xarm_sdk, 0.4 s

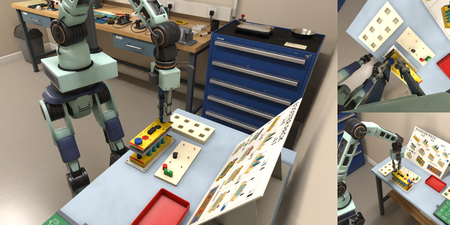R 510 112 984, 0 0 -100, 98 -21 0, 24. Base. Camera 1076 -355 1488, -63 54 -56, 64 77 3
arm.set_servo_cartesian([510.2, 112.5, 984.5, 179.9, -0.2, 77.6])
arm.set_gripper_position(147)
base.move(0.0, 0.0, 0.0)

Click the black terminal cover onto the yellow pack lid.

arm.set_servo_cartesian([582.7, 93.0, 963.5, 180.0, 0.0, 110.3])
